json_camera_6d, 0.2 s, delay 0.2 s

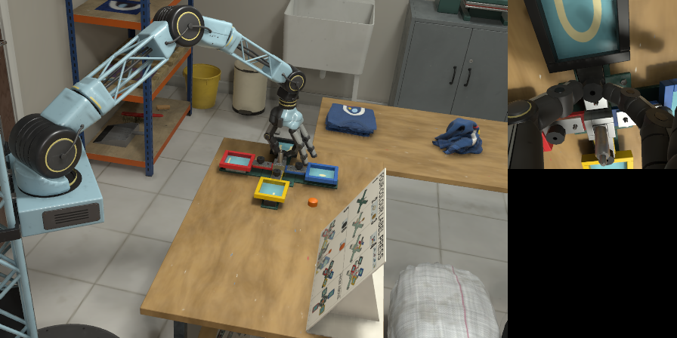R 104 -67 2146, -6 85 52, 92 26 -31, 19, tips 0 -22 175, 30 107 171, 0 20 177, -30 97 176. Base. Camera 1117, 7 -85 -52
{"arm": {"position": [0.104, -0.067, 2.146], "rotation": [0.398, -0.455, 0.797, 0.915, 0.256, -0.311], "gripper": 0.019, "thumb": [0.000, -0.022, 0.175], "index": [0.030, 0.107, 0.171], "middle": [0.000, 0.020, 0.177], "ring": [-0.030, 0.097, 0.176]}, "base": [0.000, 0.000, 0.000]}

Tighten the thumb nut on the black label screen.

{"arm": {"position": [0.104, -0.066, 2.146], "rotation": [0.350, -0.462, 0.815, 0.935, 0.232, -0.270], "gripper": 0.021, "thumb": [0.000, -0.023, 0.175], "index": [0.030, 0.106, 0.171], "middle": [0.000, 0.022, 0.177], "ring": [-0.030, 0.097, 0.175]}, "base": [0.000, 0.000, 0.000]}
